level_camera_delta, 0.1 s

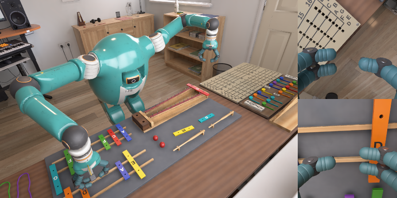R -246 611 370, 1 100 2, -82 2 -57, 31, tips 0 -24 130, 12 23 131, -12 23 130. L 357 489 1102, 0 100 0, -95 0 31, 28, tips 0 23 129, 12 -22 130, -12 -22 130. Base. Camera 662, -4 57 82, 100 7 0

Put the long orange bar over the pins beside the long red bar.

R474505480499500500501t500500500i500500500m500500500 L500500500t500499500i500500500m500500500 B500500500
